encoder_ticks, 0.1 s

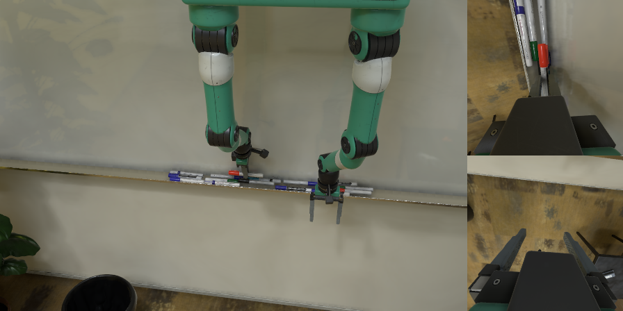R joints -28 -5 55 0 -51 28, 151 -120 717, 0 0 -100, 0 -100 0, 80. L joints -4 -4 68 -2 -42 95, 304 185 779, 39 0 -92, 92 0 39, 14. Torso joints 443. Base. Camera -1226 -98 1910, 81 17 -56, 19 -98 -4
1732,1997,2676,2048,1471,2364,80,2003,2004,2826,2021,1573,3133,14,443,0,0,2048

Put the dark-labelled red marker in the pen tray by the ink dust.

1728,1998,2674,2049,1472,2368,80,2006,2004,2826,2022,1572,3130,0,443,0,2,2048
